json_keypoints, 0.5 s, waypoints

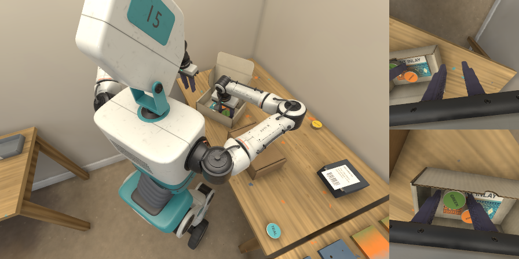R 473 -72 33, 24 -1 -97, 5 100 0, 62. L 452 151 142, 18 -1 -98, 5 100 0, 37. Base. Camera -163 -337 794, 47 37 -80, 56 -83 -6
{"right": {"points": [444.2, -70.5, 149.4, 470.9, -112.9, 33.0, 474.7, -31.3, 32.8]}, "left": {"points": [430.4, 151.8, 260.2, 453.0, 179.0, 142.1, 450.2, 122.5, 142.1]}, "base": [0.0, 0.0, 0.000]}

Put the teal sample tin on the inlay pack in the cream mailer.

{"right": {"points": [434.0, -86.5, 231.8, 460.6, -128.4, 115.1, 464.1, -46.8, 115.2]}, "left": {"points": [430.3, 151.6, 260.4, 453.1, 178.9, 142.3, 450.3, 122.5, 142.3]}, "base": [0.1, 0.1, 0.001]}
